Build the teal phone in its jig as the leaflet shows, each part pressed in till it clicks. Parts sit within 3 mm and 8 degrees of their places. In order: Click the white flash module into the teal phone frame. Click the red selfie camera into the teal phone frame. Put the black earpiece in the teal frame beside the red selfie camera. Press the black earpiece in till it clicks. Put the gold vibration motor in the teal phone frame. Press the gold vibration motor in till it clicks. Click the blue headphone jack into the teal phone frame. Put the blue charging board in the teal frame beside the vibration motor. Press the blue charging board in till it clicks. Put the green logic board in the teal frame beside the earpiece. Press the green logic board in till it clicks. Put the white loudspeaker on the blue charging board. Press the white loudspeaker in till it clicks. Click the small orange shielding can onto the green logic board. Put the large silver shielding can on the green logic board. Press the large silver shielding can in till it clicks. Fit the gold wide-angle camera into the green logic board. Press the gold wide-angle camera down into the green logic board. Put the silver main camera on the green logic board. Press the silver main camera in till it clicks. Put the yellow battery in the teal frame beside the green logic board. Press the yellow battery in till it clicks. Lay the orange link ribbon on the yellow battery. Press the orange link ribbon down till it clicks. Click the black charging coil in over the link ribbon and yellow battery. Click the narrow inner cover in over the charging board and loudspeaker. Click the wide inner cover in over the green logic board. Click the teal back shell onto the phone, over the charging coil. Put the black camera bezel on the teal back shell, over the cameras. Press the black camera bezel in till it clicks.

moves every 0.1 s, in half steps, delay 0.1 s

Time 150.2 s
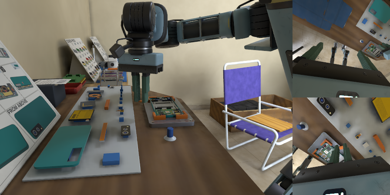C517 R498544386500600500408500540014e521500459 L524488308500600500466500594110e573463257

R526496504500470500500
R526496504500470500500
R526498504500470500500
R526498504500470500500e502490506
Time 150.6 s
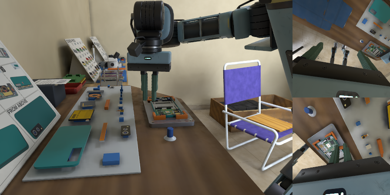C517 R504544387500600500401500517014e522500461 L524488308500600500466500594110e573463257

R526500502500470500500
R522506502500474500500
R516514503500480500500
R510522501500488498500
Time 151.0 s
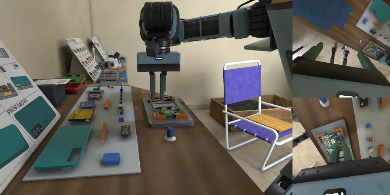C517 R509544388500600500400500496014e523500463 L524487308500600500466500594110e573463257

R506526501
R502524500500498500500
R500516500
R500508500
